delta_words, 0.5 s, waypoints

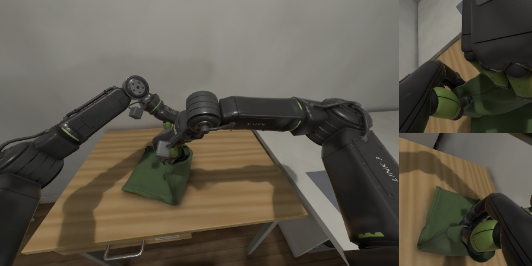R -92 330 281, 0 100 1, -87 -1 49, 0, tips 17 47 121, 19 60 126, 5 54 124, -13 51 122, -27 53 109. L -83 341 398, 0 100 0, -99 0 -11, 0, tips 16 -45 121, 19 -61 126, 3 -55 125, -13 -52 122, -28 -54 109. Base. Head -6 38. Camera 1325, 0 61 79, 100 0 0

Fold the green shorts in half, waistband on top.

R right 2t502519490i501480492m500494497r500500500l500500500 L right 0t502479489i501520492m501507497r500499500l500500500 B500500500
